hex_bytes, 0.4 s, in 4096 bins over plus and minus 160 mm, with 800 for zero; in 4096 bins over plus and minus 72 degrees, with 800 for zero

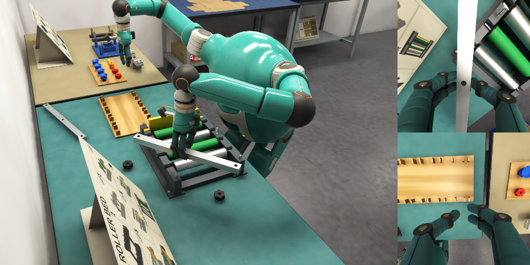R -310 580 1404, 0 100 0, -44 0 90, 13, tips 0 -16 145, 12 15 147, -12 15 147. L -28 600 783, -1 100 0, 43 1 90, 17, tips 0 18 144, 12 -17 146, -12 -17 146. Base. Camera 765, 1 56 83, 100 -2 0

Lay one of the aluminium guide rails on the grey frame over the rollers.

800800800800800800E4B800800800800800800800800800ABE9E18067FA7FE9BAFA0800800800800800800800800800800800800
